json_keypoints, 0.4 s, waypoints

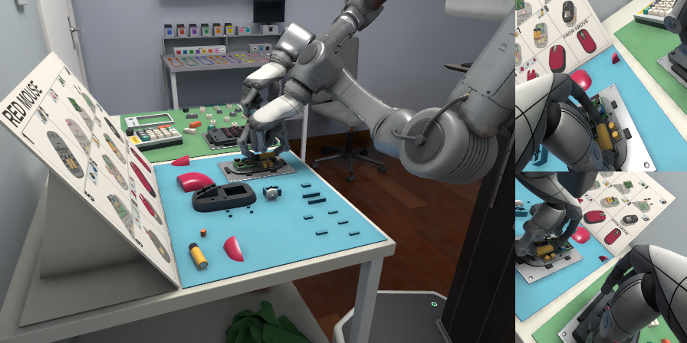R 504 -204 66, 13 12 -98, 75 64 18, 21, tips 15 25 122, 17 77 124, 7 47 81, -11 43 72. L 489 -59 24, 4 -4 -100, -91 -41 -2, 28, tips 15 -20 122, 17 -81 123, 7 -48 70, -11 -46 62. Base. Camera 495 720 363, 1 -90 -44, -100 -1 0
{"right": {"points": [487.3, -218.4, 184.5, 488.2, -217.3, 62.8, 518.8, -191.4, 70.1], "thumb": [15.5, 24.8, 122.1], "index": [17.4, 76.6, 123.7], "middle": [6.7, 47.1, 80.7], "ring": [-10.8, 43.3, 71.8]}, "left": {"points": [484.5, -53.9, 144.3, 466.8, -68.9, 24.1, 510.8, -48.9, 24.9], "thumb": [14.7, -20.0, 122.2], "index": [16.5, -81.5, 123.0], "middle": [6.7, -47.7, 69.5], "ring": [-11.4, -46.2, 62.0]}, "base": [0.0, 0.0, 0.000]}

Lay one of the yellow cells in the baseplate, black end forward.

{"right": {"points": [487.2, -218.2, 184.6, 488.2, -217.0, 63.0, 518.5, -191.2, 70.2], "thumb": [15.6, 24.8, 122.0], "index": [17.1, 76.5, 124.2], "middle": [6.7, 47.0, 81.1], "ring": [-11.6, 43.3, 71.4]}, "left": {"points": [484.9, -53.8, 143.0, 474.1, -65.8, 22.9, 504.3, -52.0, 23.4], "thumb": [14.5, -24.6, 121.0], "index": [16.8, -76.7, 121.9], "middle": [6.7, -47.7, 70.3], "ring": [-11.4, -46.3, 62.0]}}
